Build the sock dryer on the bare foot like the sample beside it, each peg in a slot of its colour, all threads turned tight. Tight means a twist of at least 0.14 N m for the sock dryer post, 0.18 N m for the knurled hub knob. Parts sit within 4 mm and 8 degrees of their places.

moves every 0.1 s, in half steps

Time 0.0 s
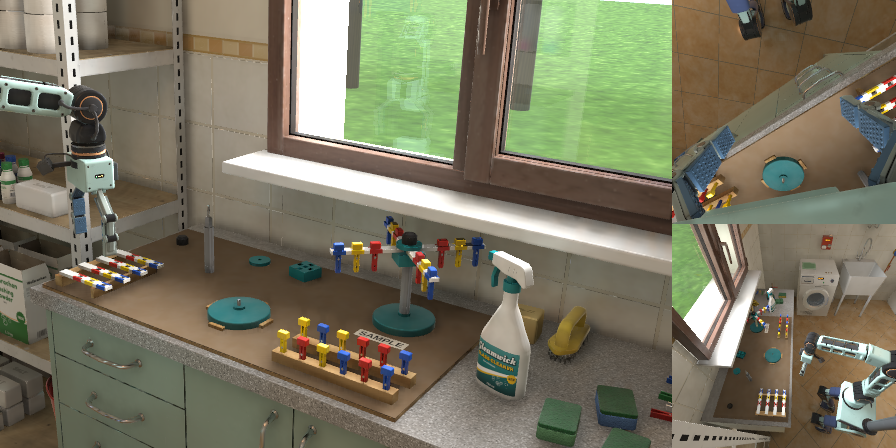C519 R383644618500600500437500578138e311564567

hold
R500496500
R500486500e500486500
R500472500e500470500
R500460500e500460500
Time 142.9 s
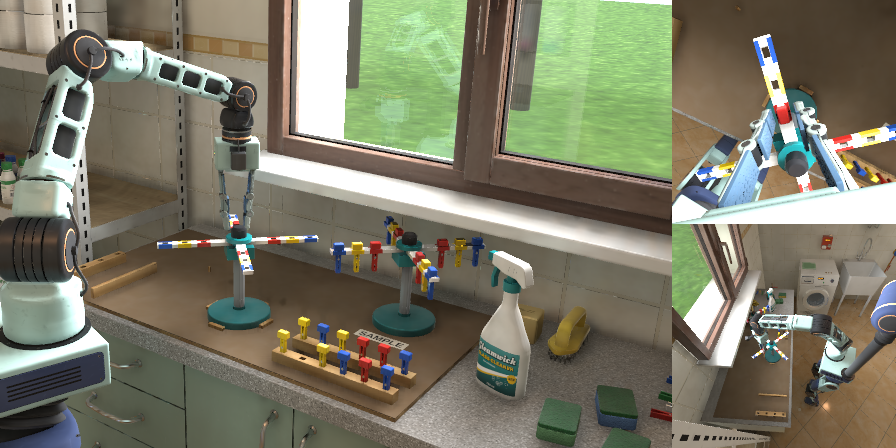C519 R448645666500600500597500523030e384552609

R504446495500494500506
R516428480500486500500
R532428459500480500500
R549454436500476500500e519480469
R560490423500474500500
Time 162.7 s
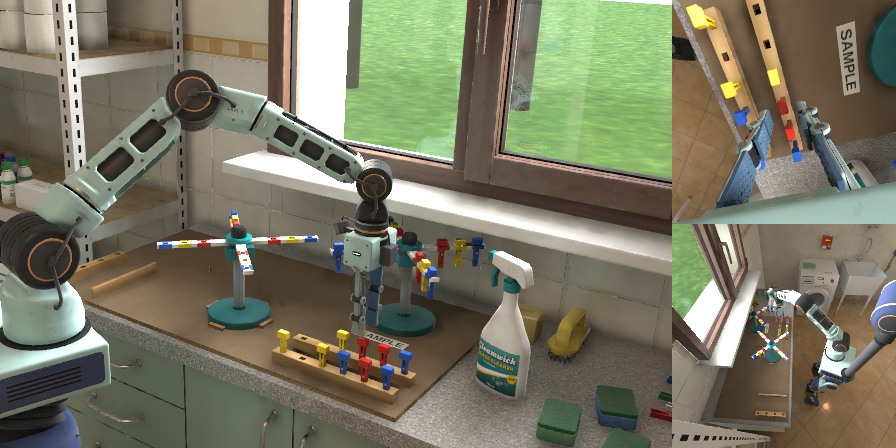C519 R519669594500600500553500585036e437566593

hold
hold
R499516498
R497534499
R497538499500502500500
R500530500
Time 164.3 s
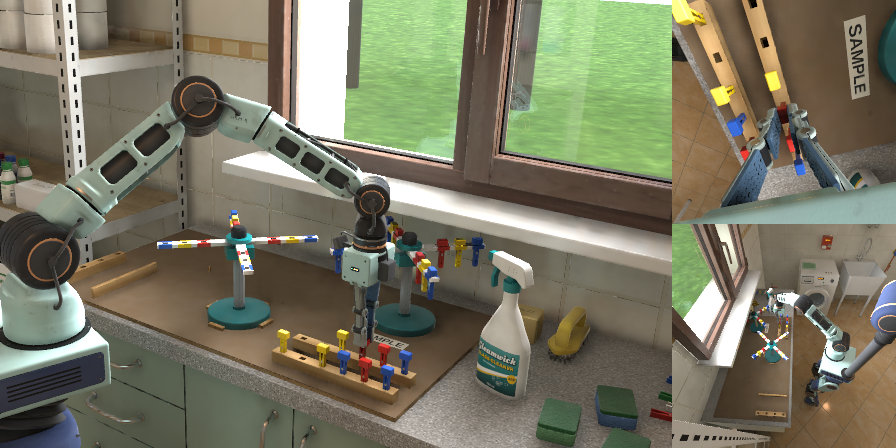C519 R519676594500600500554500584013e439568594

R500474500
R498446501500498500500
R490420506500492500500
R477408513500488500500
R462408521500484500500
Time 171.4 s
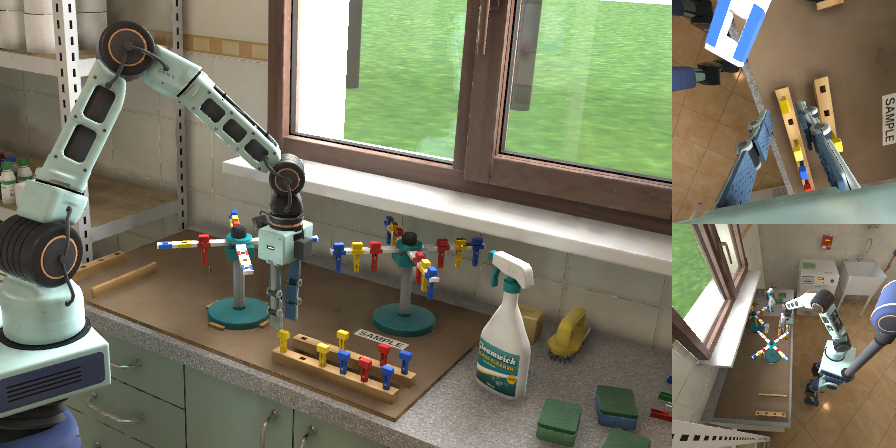C519 R480669598500600500553500585036e410545589

R499534503500498500500
R501538502
R500530500
R500516500
hold
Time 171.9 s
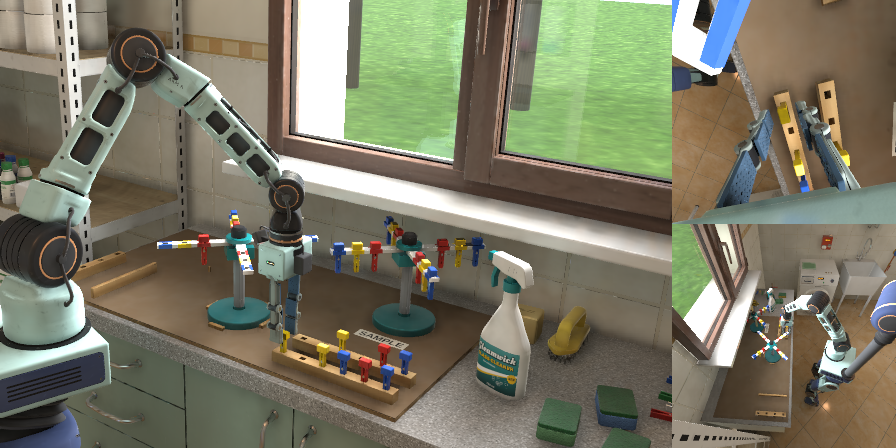C519 R479677598500600500552500585036e414548591

hold
R500500500500500500464
hold
hold
hold
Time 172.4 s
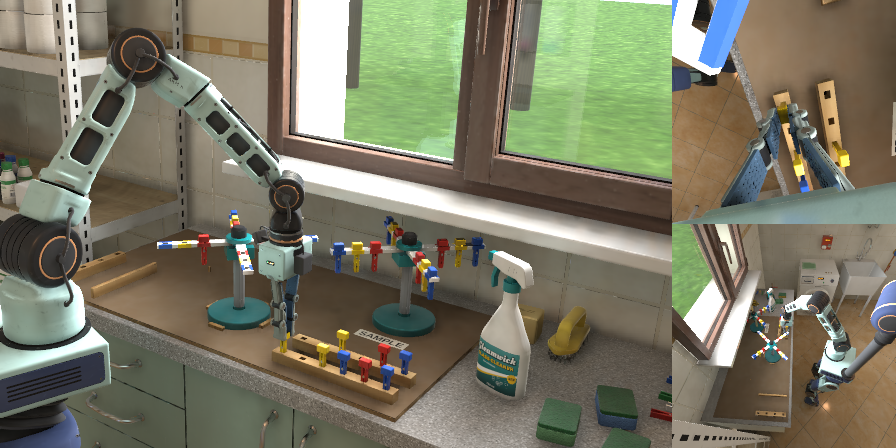C519 R480677598500600500552500585014e414548592

hold
hold
R500496500
R500474500
R500446500500498500500
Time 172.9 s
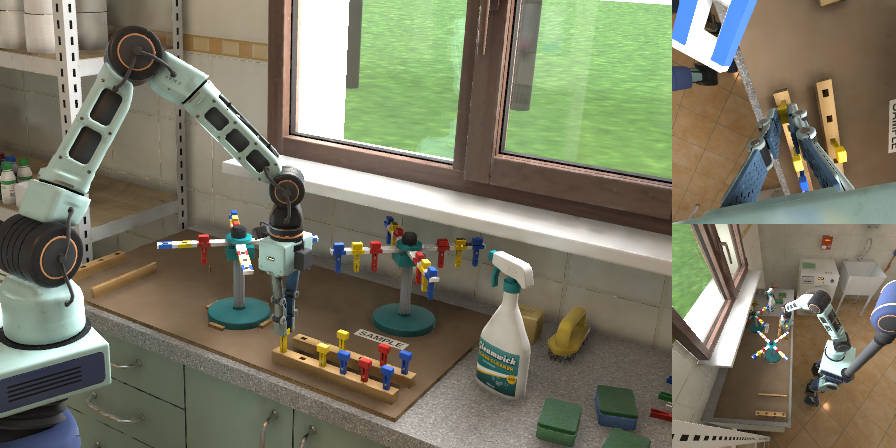C519 R480673598500600500552500585013e413547591

R497420502500492500500
R495406503500486500500
R490396508498482501500
R483396511498478501500
R476400518498476501500
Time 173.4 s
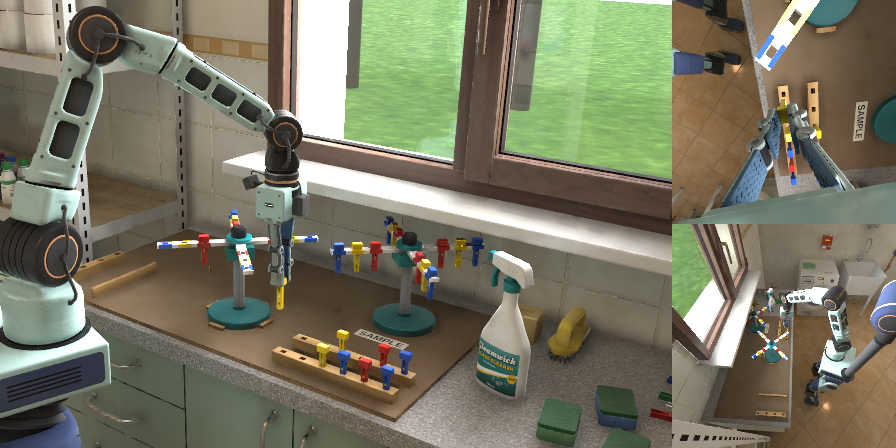C519 R477646600501600500538500593013e401538579

R467406523499476503500
R457414533501476502500
R445422542500474500500
R436434549498474501500
R428448556499474503500
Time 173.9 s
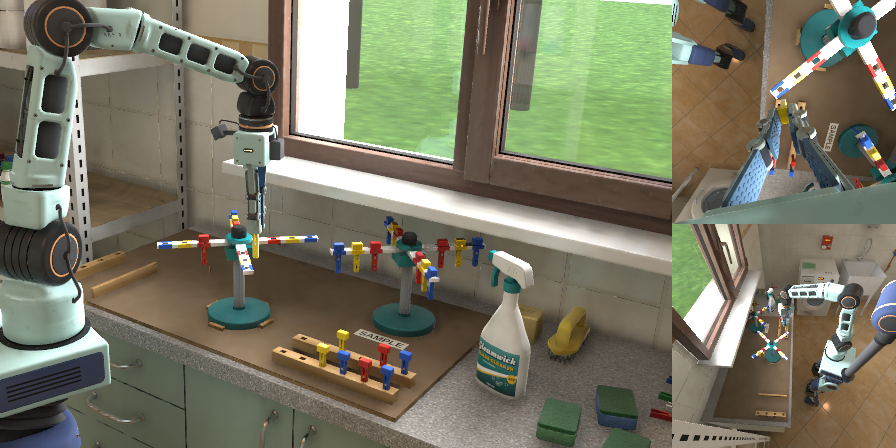C519 R462625611501600500515500599013e391533566

R424464561501474502500
R419476561501474502500
R417490560499474503500
R418500562501476502500
R419510563501478502500
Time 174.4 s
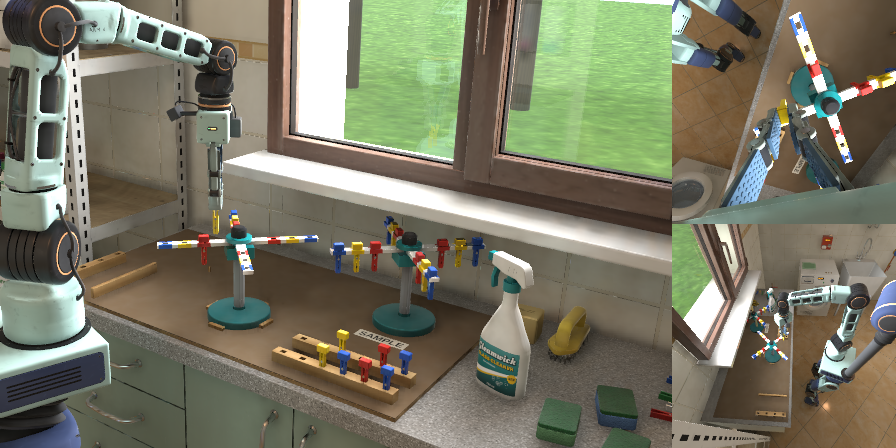C519 R440621628500600500491500600013e386532561

R420518562501478502500
R426528557500480500500
R436532549500484500500
R457532533501490502500
R481530515503494501500
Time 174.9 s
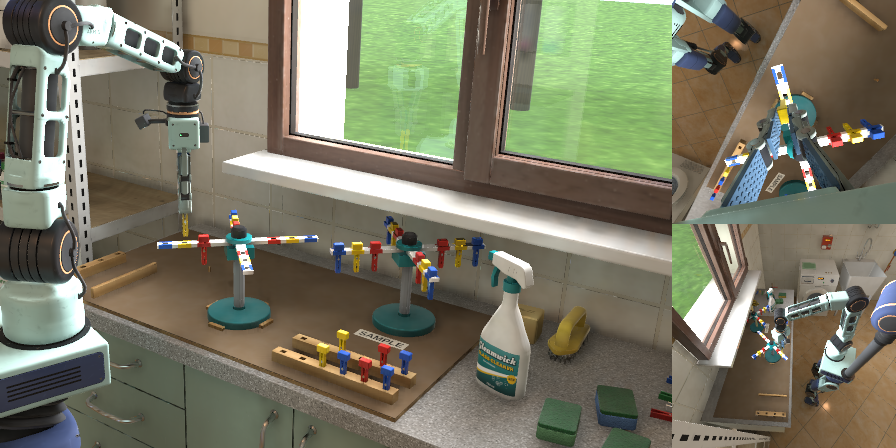C519 R424628641500600499477501597013e385532566

R495518503
hold
R500500500
hold
R502502499
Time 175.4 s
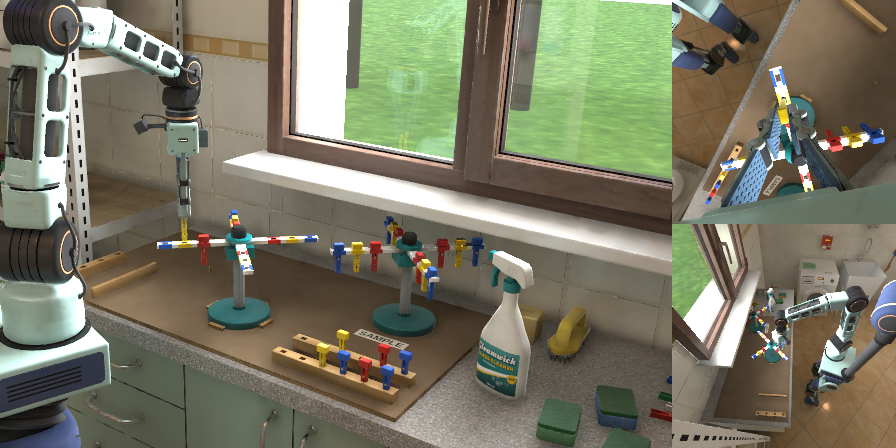C519 R424630641500600500476500597013e385532566

R500510500
R498522501
R499534503
R500540500
R500548500e496506525
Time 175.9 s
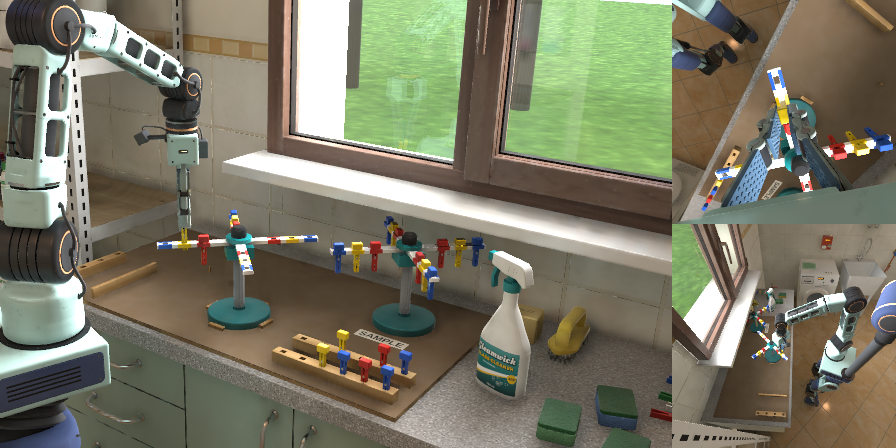C519 R424637641500600501476499597013e385533569

R500552500
R500550500
R500544500
R500530500
hold
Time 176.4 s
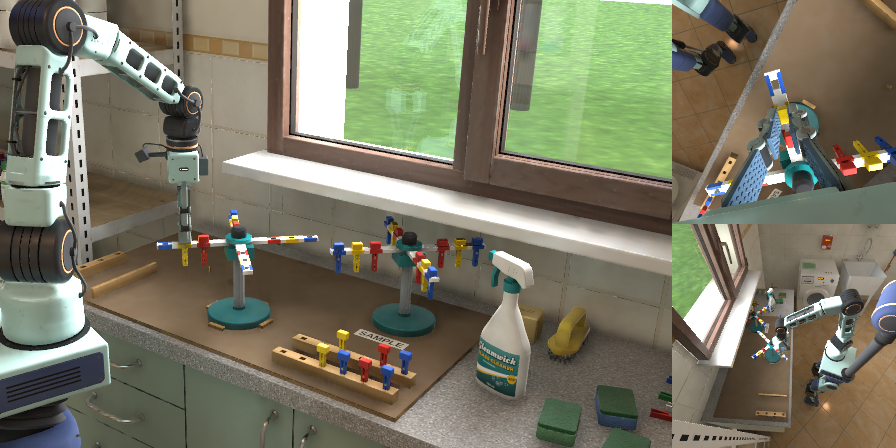C519 R424645641500600501476499597013e384534573

hold
R500508500
R500504500498502501517
R500502500
R500500500500500500500
hold
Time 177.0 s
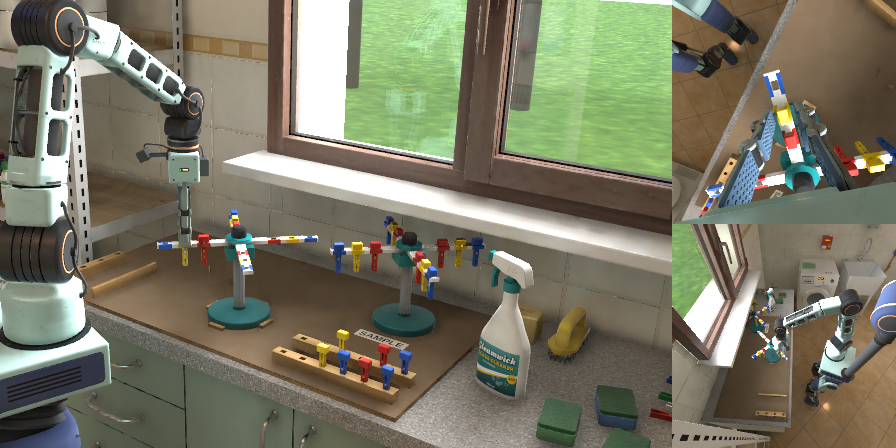C519 R423645641500600500476500597030e385534574

R500496500
R503476501
R507454496500504500506
R529448477500510500500
R556456460500512500500
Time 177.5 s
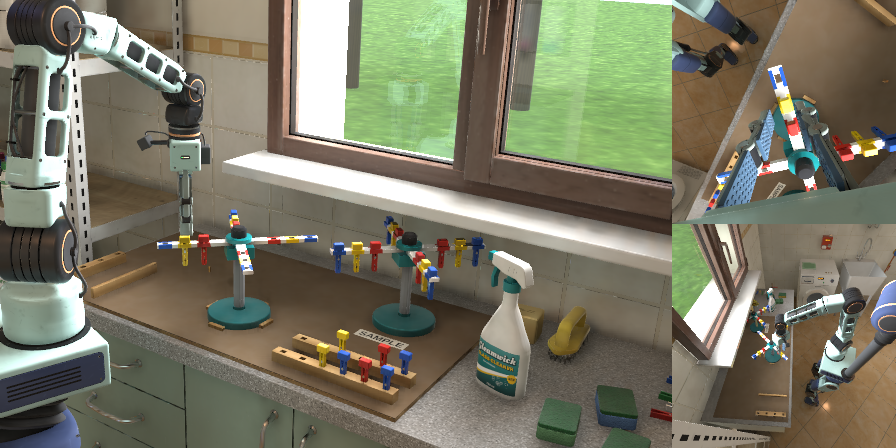C519 R426637639500600500480500598036e385533569

R574476448500516500500
R580494442500518500500
R583506440500520500500
R583512440499522498500
R585518439499522498500
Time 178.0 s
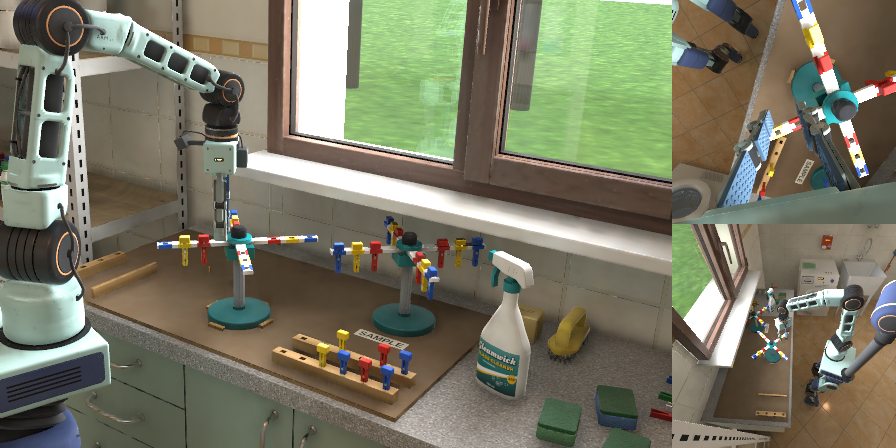C519 R448635623500600501497499600036e388533567

R584522442500522500500
R583524443500522500500
R581526444499522498500
R580528442499524498500
R580530442499524498500
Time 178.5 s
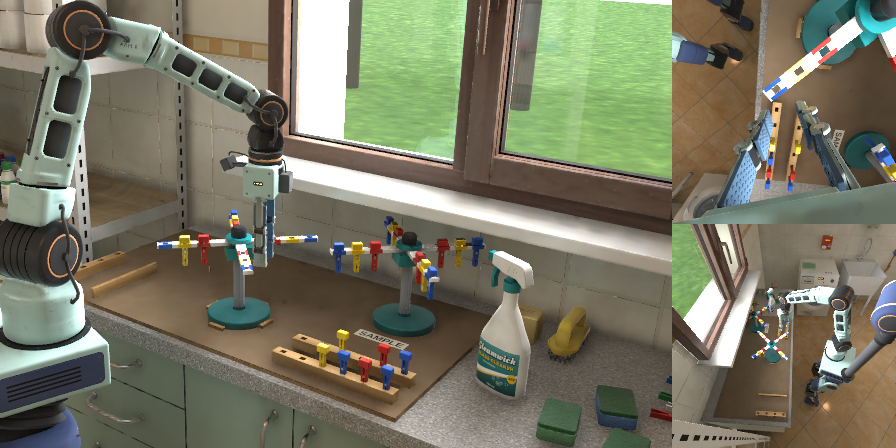C519 R470642607499600501519500598036e397536575

R583534443499524498500e548524545
R581536444499522498500
R579536445499522498500
R578538443499522498500
R577542446499520498500
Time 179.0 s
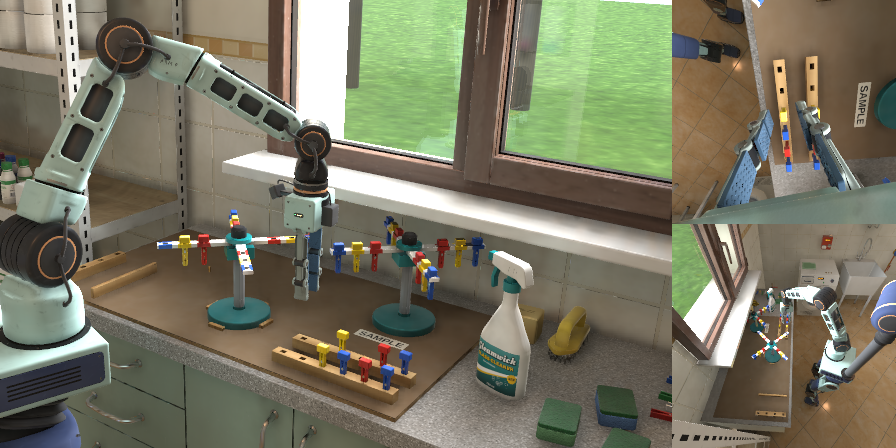C519 R492652591499600500539500592036e413544585

R577546448501518497500
R570554450501518497500
R558556456499516498500
R535552476499508498500
R516542491501504497500
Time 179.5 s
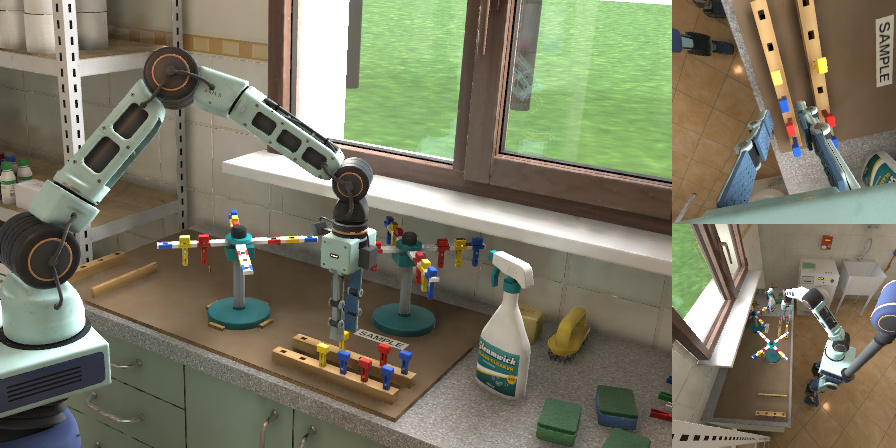C519 R509666579499600500552501585036e431556587

R503522498
R498506501
hold
R498500501
R500502500
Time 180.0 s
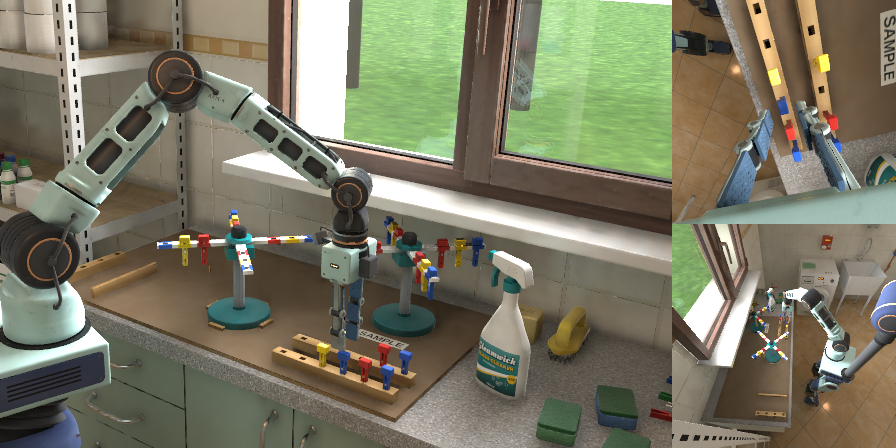C519 R509669579500600500553500585036e432557587

R498516501500502500500
R498532501
R498536501498502501500
R500530500
R500516500
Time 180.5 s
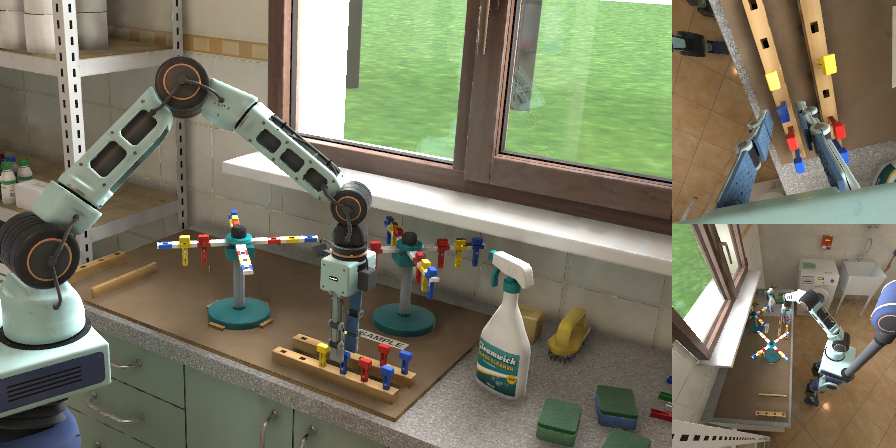C519 R509676579500600500554500584036e435559589

hold
hold
R500498500502500499464
R500500500
hold
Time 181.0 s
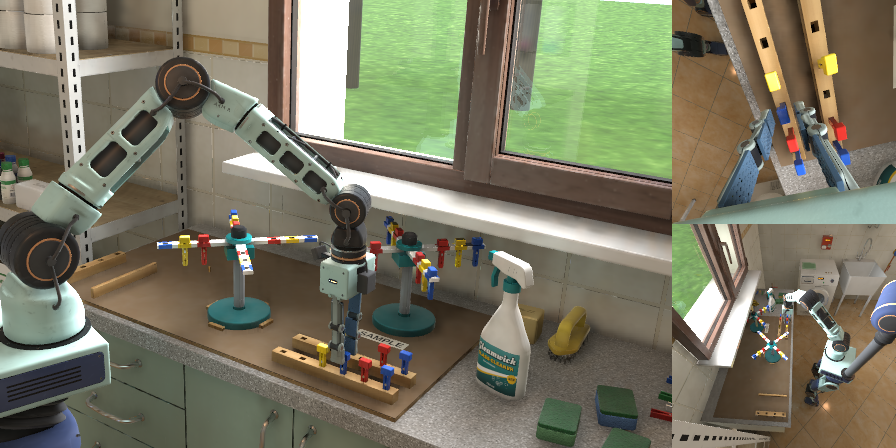C519 R509676579500600500554499584026e435559588

hold
hold
hold
R500496500
R500472500
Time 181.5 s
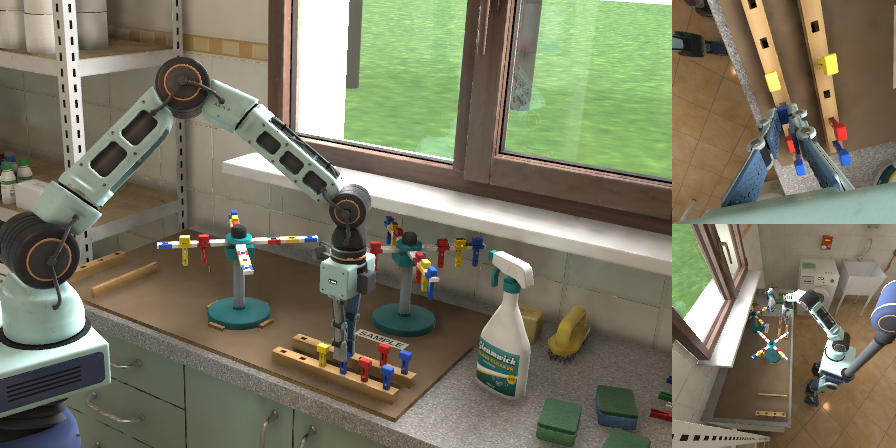C519 R509676579500600500554500584013e435559588

R498442501
R491416505498494501500
R484400509498488501500e454462491
R469400519501484502500e443458488
R454406528501482502500
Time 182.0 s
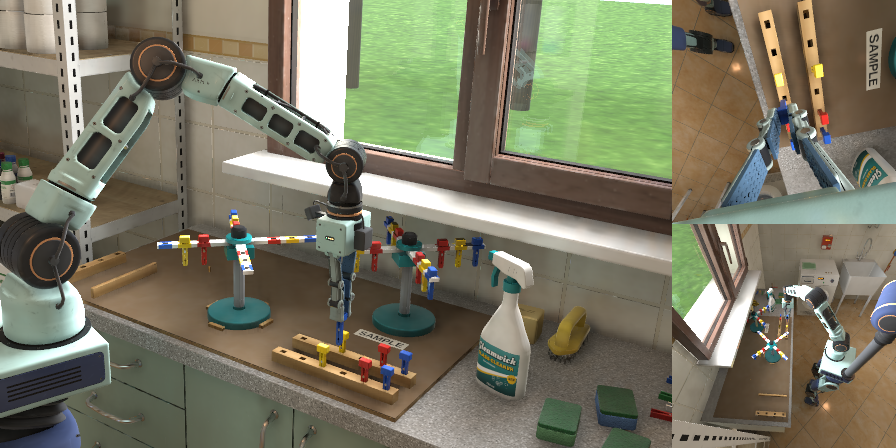C519 R505654582501600500548499588013e424550585

R440416536498482501500
R432428542499482503500
R424438549499480503500
R420444549501480502500
R414452552501480502500
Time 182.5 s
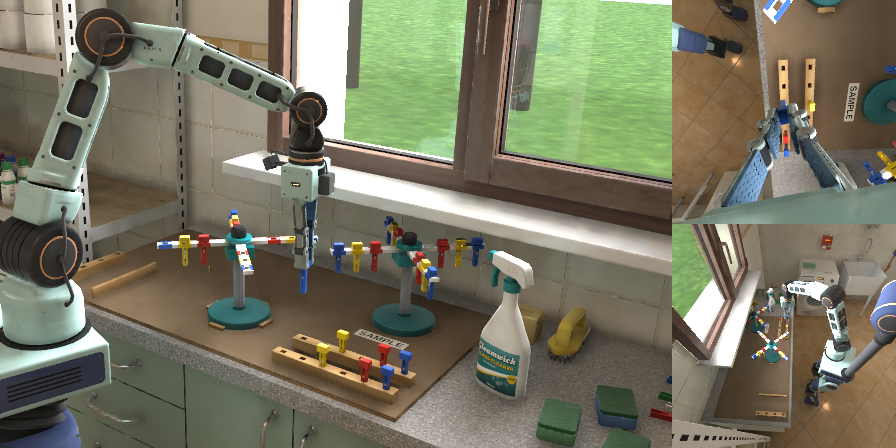C519 R486635593501600500531500595013e403538577

R413460553499478503500
R412466556499478503500
R410470557499478503500
R409476555501478502500
R408480558501478502500
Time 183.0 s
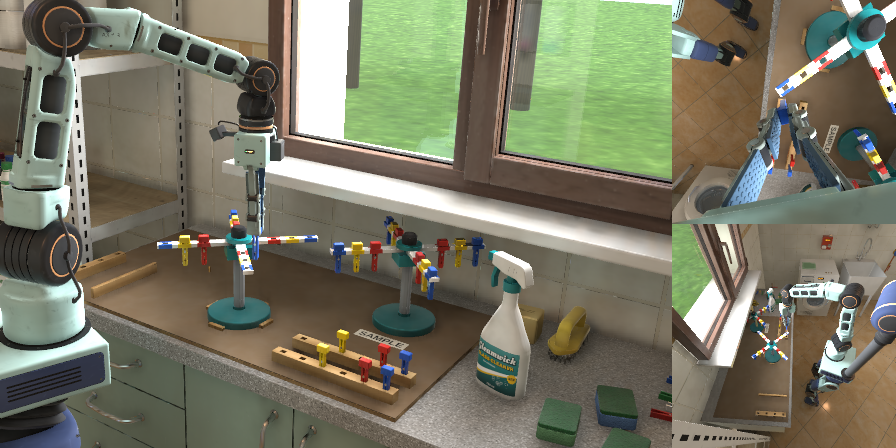C519 R462625608501600500510500599013e390532563

R408482558501480502500
R408486558500480500500
R407492556498480501500
R406494557499480503500
R408500558501480502500
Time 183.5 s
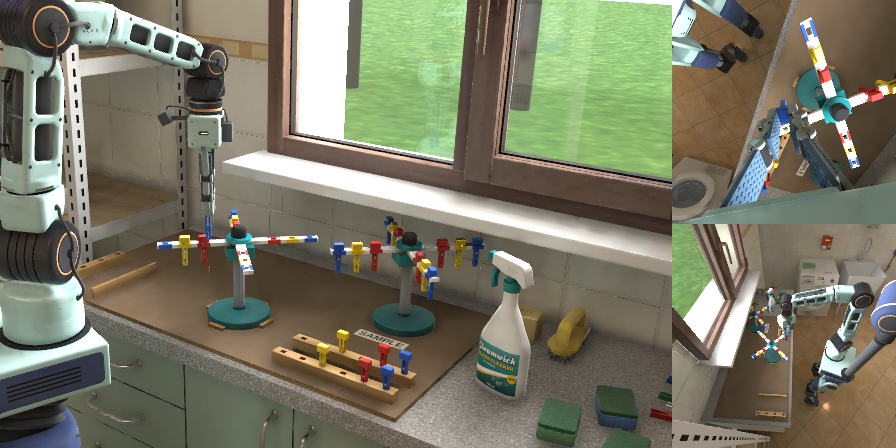C519 R437622624501600499491501600013e385531556

R408506558501482502500
R410514557501484502500
R419524552501486502500
R445534533501490502500
R474536515
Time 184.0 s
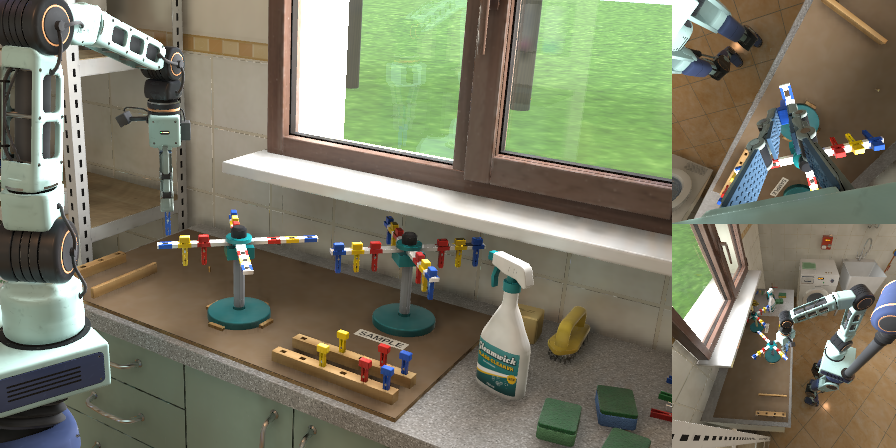C519 R415627638501600499477501597013e384532560

R493522504501498502500
hold
hold
hold
R501510502
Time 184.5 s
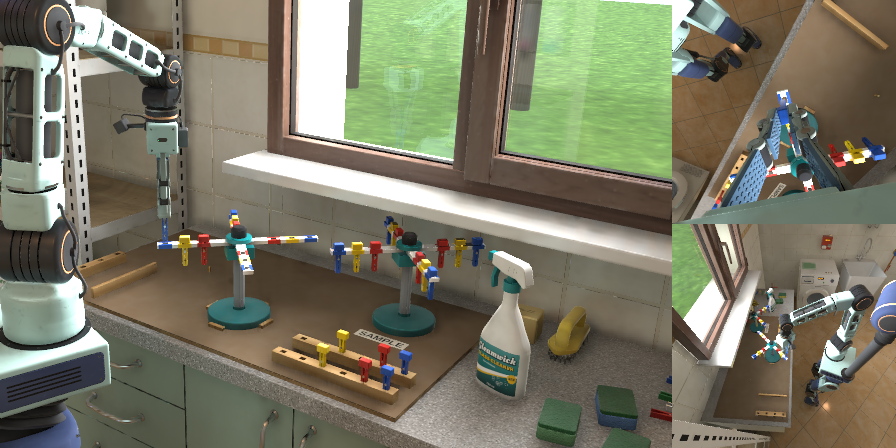C519 R414630639500600500476500597013e384532561

R499520503
R499526503
R500528500
R500536500
R500544500500500500500
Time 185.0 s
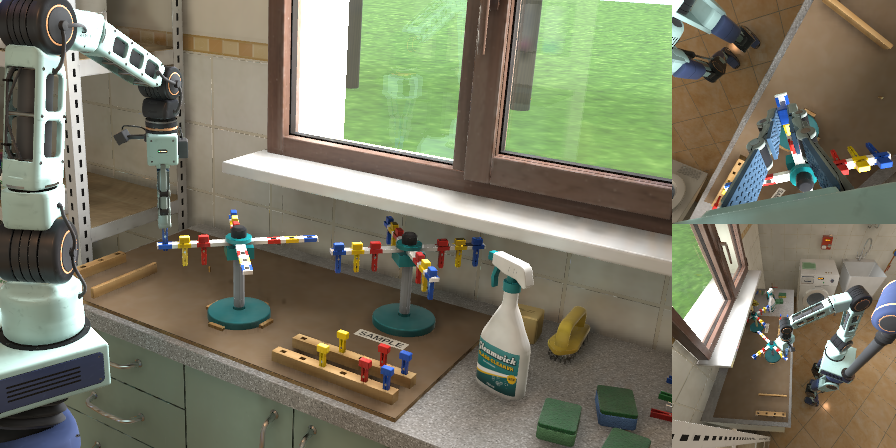C519 R414637639500600500476500597013e384532564

R500548500
R500546500
R500544500
R500540500
R500528500
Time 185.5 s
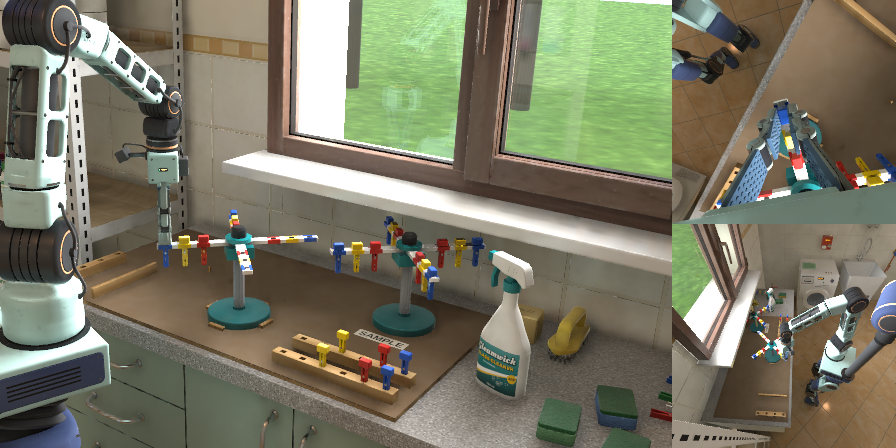C519 R414645639500600500476500597013e384533568

hold
hold
R501510502
R501504502498500501517
R500502500
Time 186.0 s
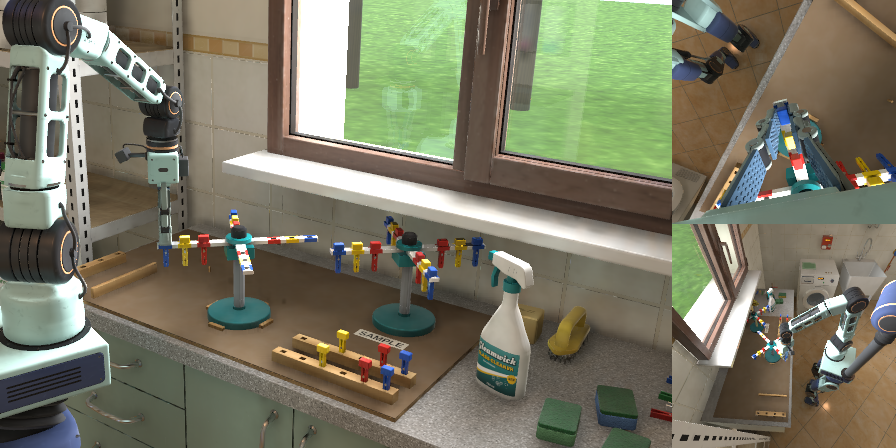C519 R414645639500600500476500597020e384533568

hold
hold
R500496500
R503480501
R510462497500502500506
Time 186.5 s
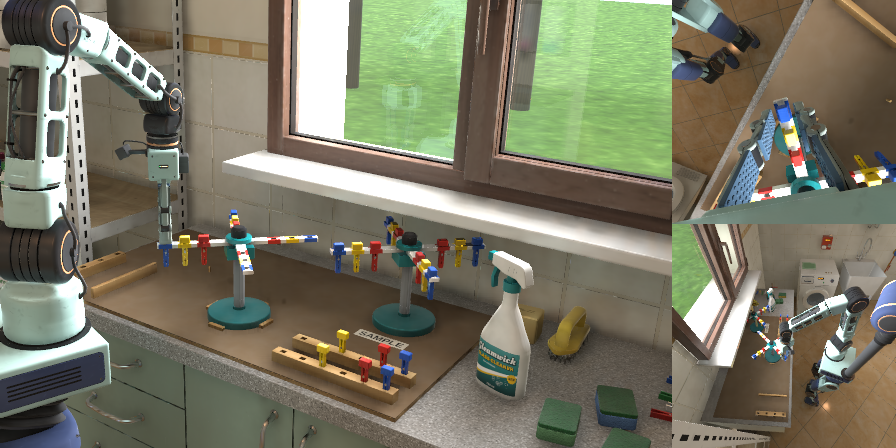C519 R414642639500600500476500597030e384533567

R539460483500506500500
R569472468500510500500
R589486462500514500500
R596494458500516500500
R601500455500518500500
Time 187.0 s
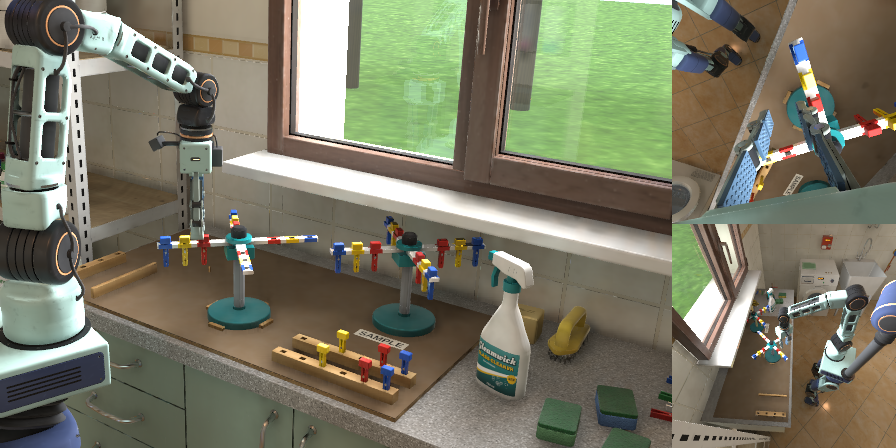C519 R435637629499600500488500599036e386532564

R601504455500518500500
R601508455499520498500e517508534
R599512456499520498500
R597512460499520498500
R600514458499522498500
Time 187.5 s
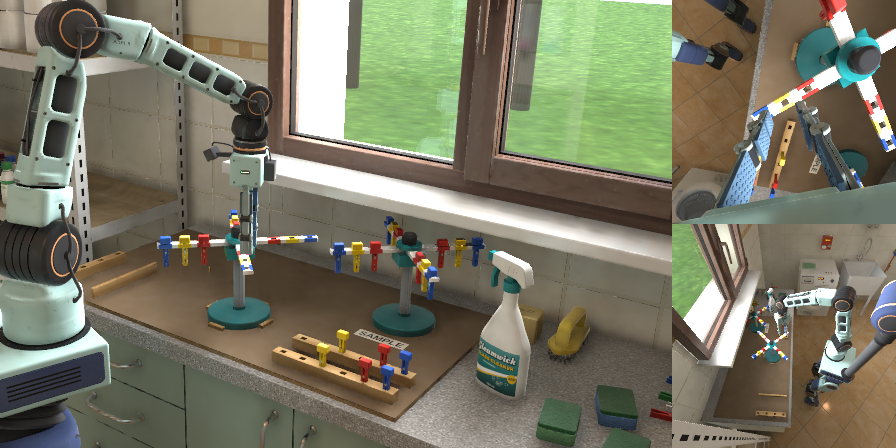C519 R463639617499600500507500600036e393535573

R599516456501522497500
R599518456501522497500
R599518456499520498500
R599520456499520498500
R599524456501522497500
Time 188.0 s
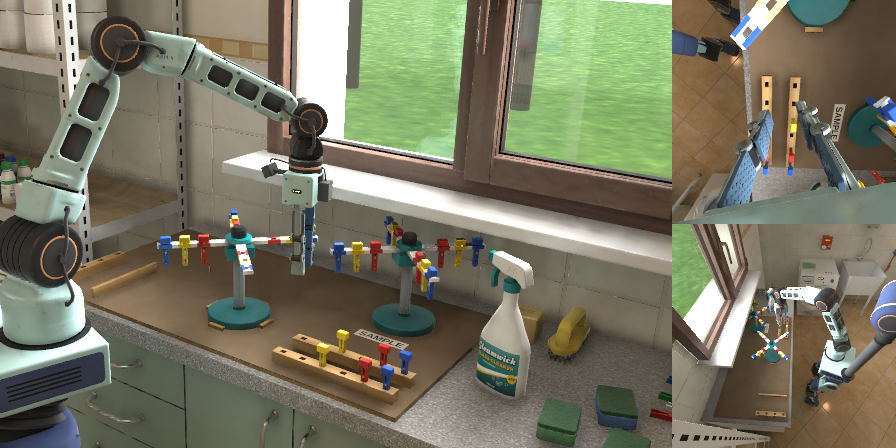C519 R490644605499600500527500596036e408542585

R598526457501520497500
R596530458499520498500
R596534458499520498500
R594538459502518499500
R591544461501516497500
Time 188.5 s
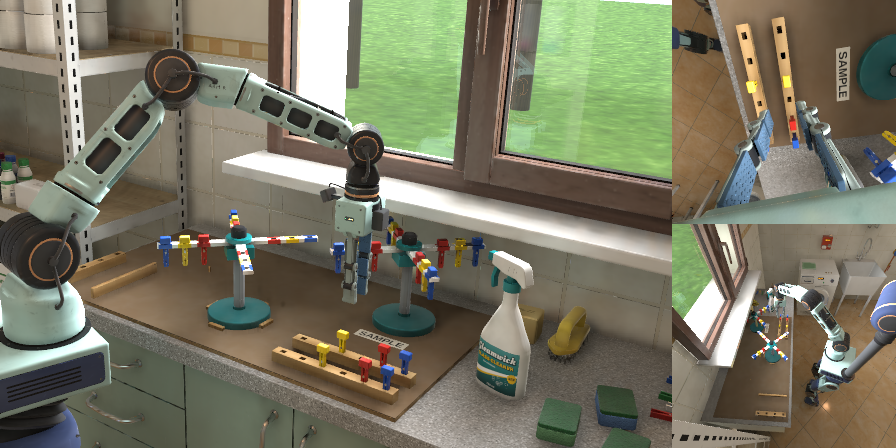C519 R516653593499600500544501590036e430556589

R584556462501516497500
R570564470501514497500
R543560483501510497500
R517550493501506497500
R501528502
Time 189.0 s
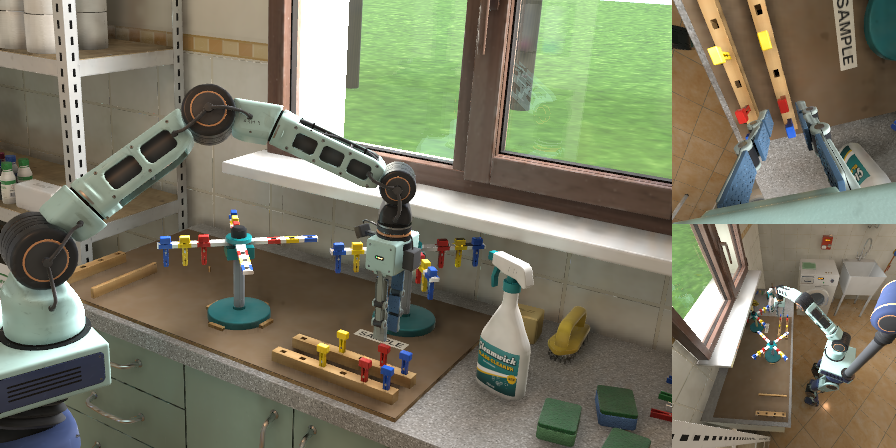C519 R529669587499600500553500585036e445570588

R498510501
hold
hold
R500516500
R500534500
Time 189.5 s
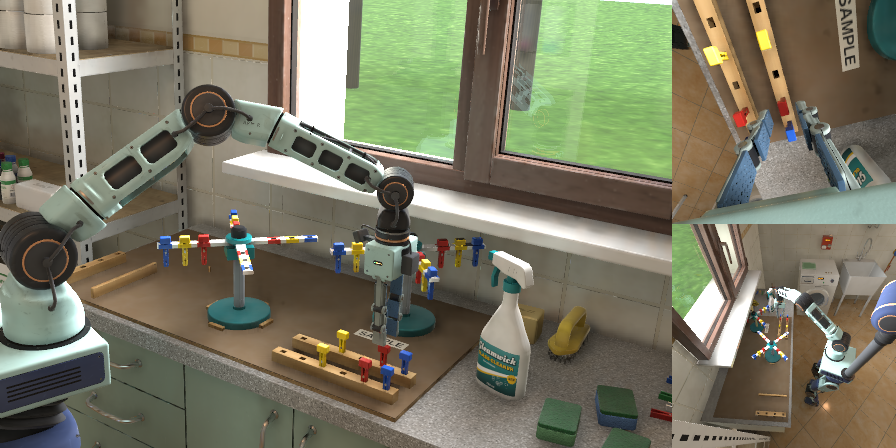C519 R528671587500600500553500585036e445571588

R500538500e507518512
R500528500e504514511
R498516501e503506505
Re500502500
hold
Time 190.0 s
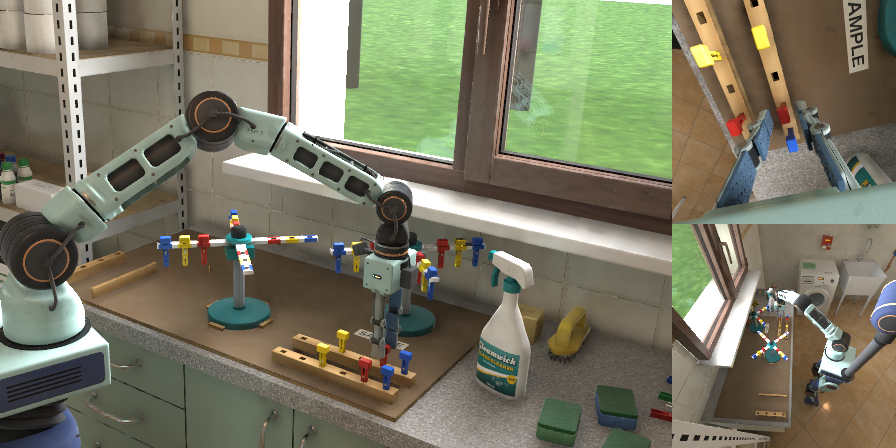C519 R528677587500600500553500585036e447574590

R500498500500500500464
hold
hold
hold
hold
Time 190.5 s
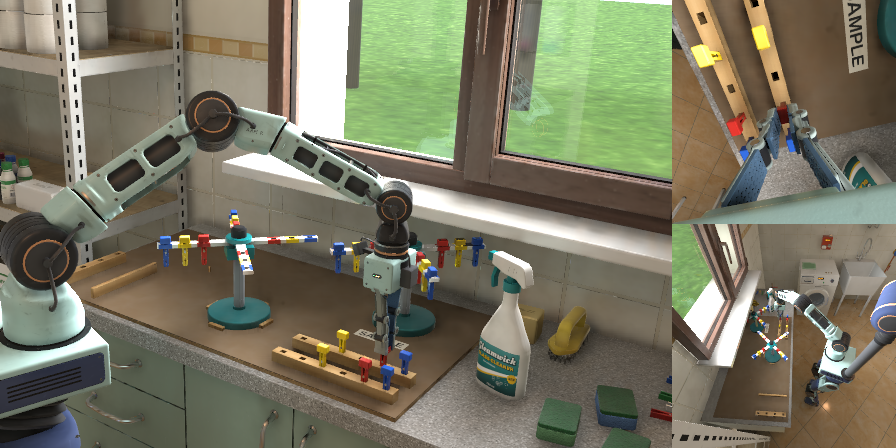C519 R528677587500600500553500585013e447574590

hold
R500496500
R500472500
R498444501500502500500
R482422508498508501500
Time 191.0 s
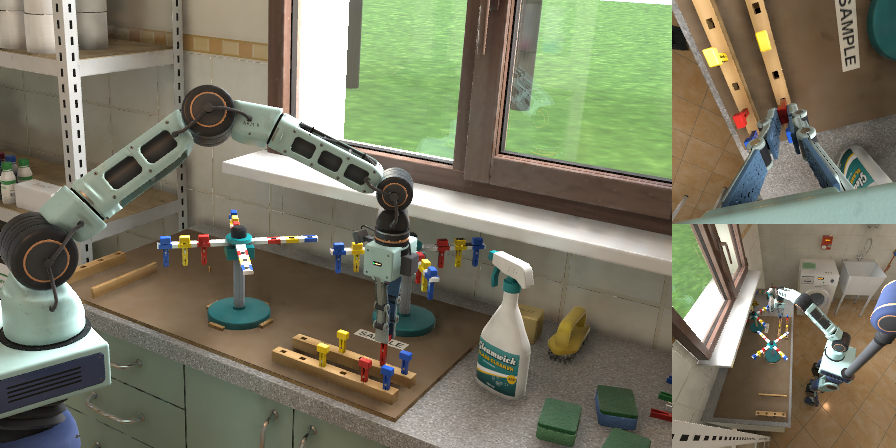C519 R528668588500600500554500584013e445571589

R463410520498516501500
R441416535500522500500
R428428540501524502500
R421438544499524503500
R417444548499526503500
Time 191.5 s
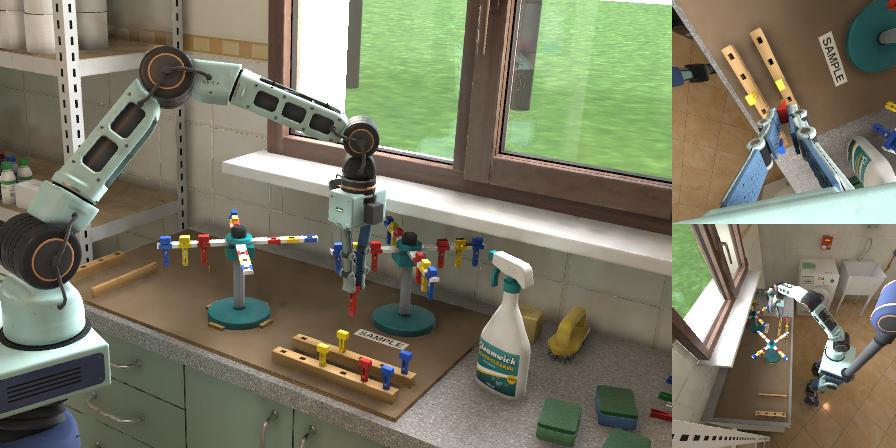C519 R510648598501600500571499571013e427556591

R413450550499528503500
R413454550499528503500
R413458548499528503500e423464501
R409460550499530503500
R408462553498528501500
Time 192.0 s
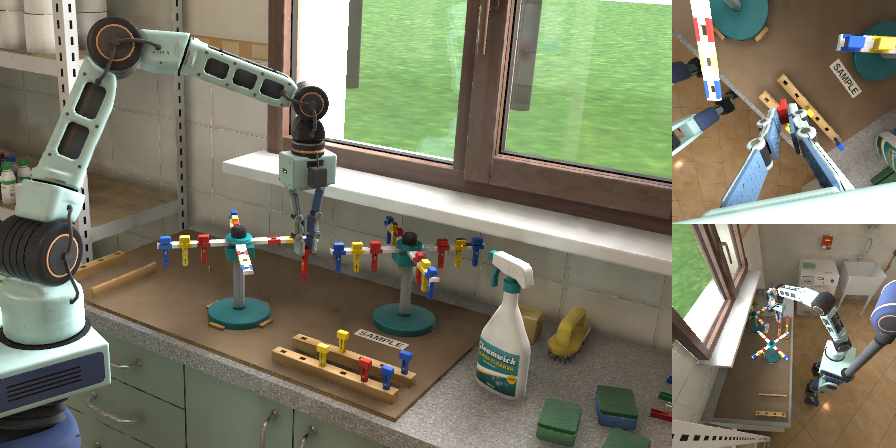C519 R486636612501600500587499549013e405544591

R410464552498528501500
R408468553499526503500
R407470551499524503500
R411476549499522503500
R422486545501518502500
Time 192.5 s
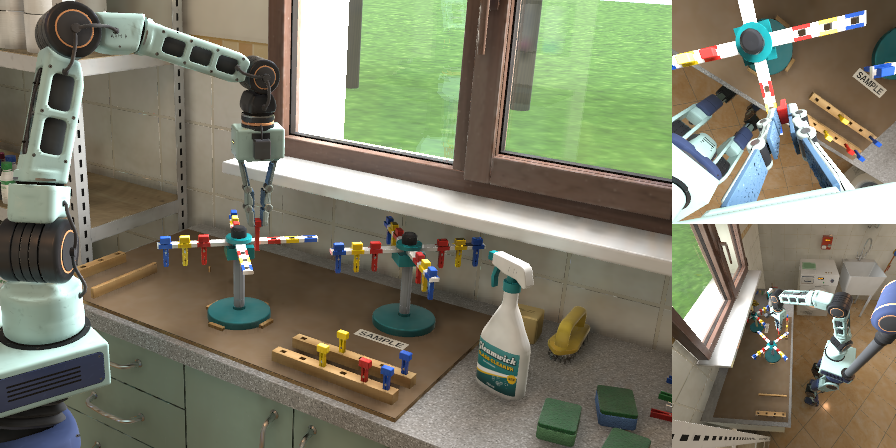C519 R461628626501600500596500528013e389537583

R448504531501512502500
R474516515501506502500
R491514505
hold
hold
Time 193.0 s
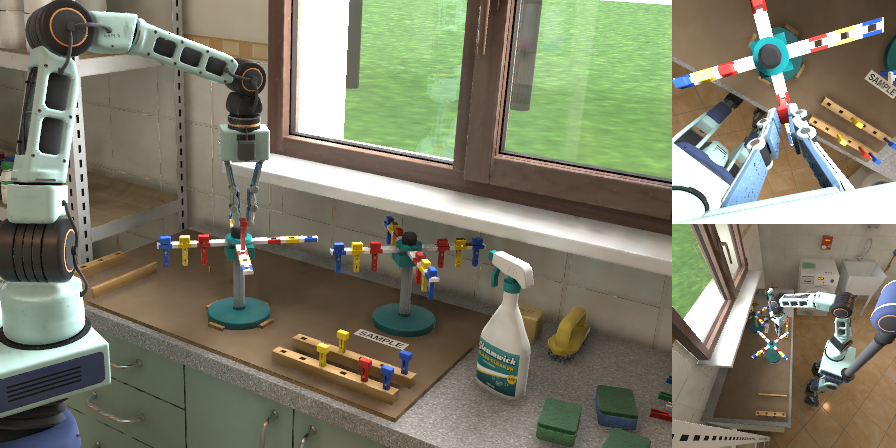C519 R456630629500600500597500524013e386536581

R501510502500502500500
R501524502
R500534500500502500500
R497540499
R498548501e496510523
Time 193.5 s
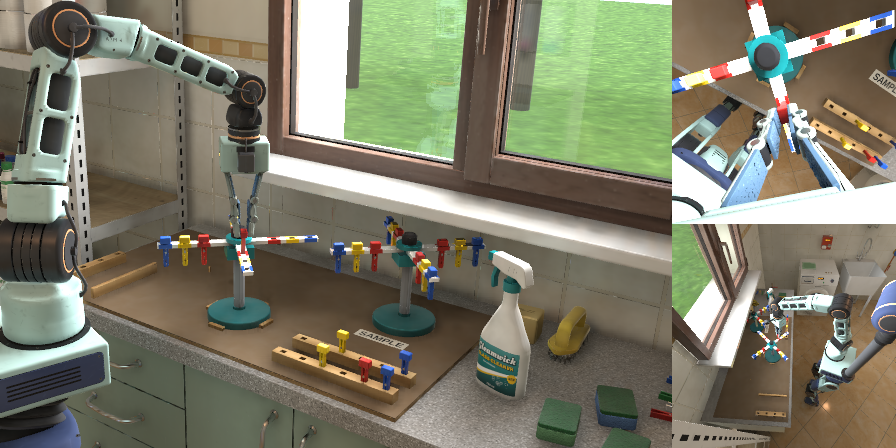C519 R456637629500600501597500523013e386537583

R498552501
R498550501
R498544501
R498530501
hold
